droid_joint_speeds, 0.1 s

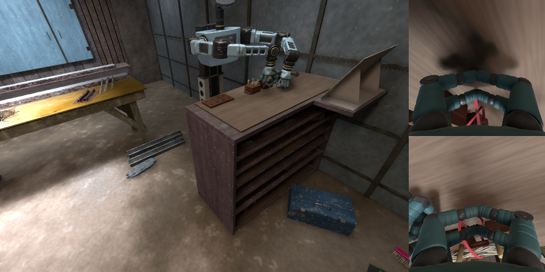R joints 92 3 -97 68 -86 84 -9, 505 38 938, 0 0 -100, -28 -96 0, 0, tips 19 -3 109, 19 6 109, -19 5 110, -19 -5 110. L joints 84 37 -94 82 -82 78 12, 517 150 890, -11 -18 -98, 87 -50 0, 0, tips 19 4 107, 19 -5 107, -19 -5 108, -19 5 108. Torso joints 697. Base. Camera 1291 -927 1403, -71 41 -57, 54 83 -8

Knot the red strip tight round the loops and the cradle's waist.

[0.02, 0.03, 0.02, 0.01, 0.02, 0.03, 0.16, 1.00, 0.000, 0.000, 0.000, 0.000, 0.000, 0.000, 0.000, 0.000, 0.000, 0.000, 0.000, 0.000, 0.00, 0.00, 0.00, 0.00, 0.00, 0.00, -0.01, 1.00, 0.000, 0.000, 0.000, 0.000, 0.000, 0.000, 0.000, 0.000, 0.000, 0.000, 0.000, 0.000, 0.000, 0.000, 0.000, 0.00]
